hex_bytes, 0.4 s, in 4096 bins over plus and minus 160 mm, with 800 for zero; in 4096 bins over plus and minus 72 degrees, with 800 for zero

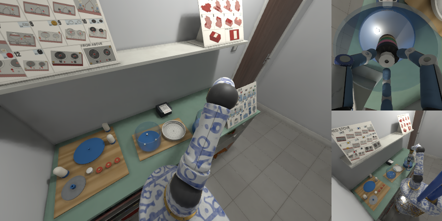R 322 606 567, 1 100 0, -50 0 87, 45, tips 0 -31 147, 27 15 146, -27 15 146. Base. Camera 1622, 0 69 73, 100 0 0

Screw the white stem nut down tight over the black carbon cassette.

7FE8008047FD7FE2B4AF4800800800800800800800800800800800800
